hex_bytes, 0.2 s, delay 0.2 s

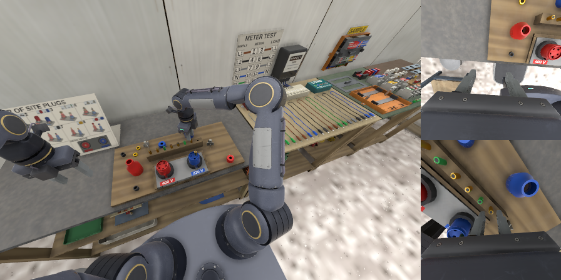R -105 558 468, 0 100 0, 31 -1 95, 24. L -432 428 189, 0 100 0, 94 0 34, 63. Base. Camera 677, 0 78 62, 100 0 0

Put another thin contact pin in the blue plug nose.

7FC7FD870800800800C8F8008008008008008006CC800800800
